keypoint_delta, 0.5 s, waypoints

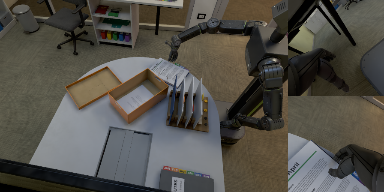R 245 1115 1164, -34 79 -51, 44 62 65, 28, tips 13 19 104, 18 60 105, 4 60 105, -10 60 102, -23 61 92. L 706 1413 666, 0 100 0, 98 0 -19, 81, tips 13 10 103, 18 -89 104, 3 -90 105, -11 -90 102, -24 -88 86. Base. Camera 1914, 1 82 57, 100 -1 0

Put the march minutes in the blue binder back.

R509438512488474484487489483t500500500i500500500m500500500r500500500l500501500 L500500500500500500500500500 B500500500
